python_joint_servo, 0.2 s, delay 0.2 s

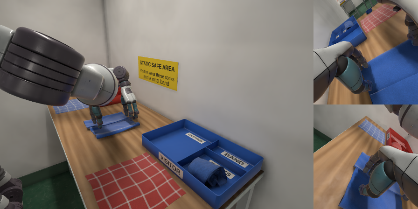R joints 69 49 -94 106 92 -41 -45, 511 -84 52, 0 2 -100, 0 100 2, 41, tips 21 27 153, 30 88 154, 6 89 154. L joints 51 11 -49 70 67 -73 -54, 689 -104 56, 0 0 -100, 0 100 0, 44, tips 21 -26 153, 30 -90 155, 6 -91 154. Torso joints 570. Base. Camera 282 -935 477, 55 75 -36, 81 -59 1
right.servo_j([1.200, 0.860, -1.633, 1.843, 1.613, -0.712, -0.785])
right.gripper.move(0.041)
right.move_thumb(0.021, 0.027, 0.153)
right.move_index(0.030, 0.088, 0.154)
right.move_middle(0.006, 0.089, 0.154)
left.servo_j([0.891, 0.186, -0.849, 1.219, 1.175, -1.269, -0.942])
left.gripper.move(0.044)
left.move_thumb(0.021, -0.026, 0.153)
left.move_index(0.030, -0.090, 0.155)
left.move_middle(0.006, -0.091, 0.154)
torso.move(0.570)
base.move(0.000, 0.000, 0.000)

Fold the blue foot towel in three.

right.servo_j([1.208, 0.910, -1.638, 1.846, 1.652, -0.720, -0.847])
right.gripper.move(0.044)
right.move_thumb(0.022, 0.025, 0.153)
right.move_index(0.030, 0.090, 0.154)
right.move_middle(0.006, 0.090, 0.154)
left.servo_j([0.902, 0.146, -0.862, 1.192, 1.155, -1.256, -0.926])
left.gripper.move(0.045)
left.move_thumb(0.022, -0.026, 0.153)
left.move_index(0.030, -0.091, 0.155)
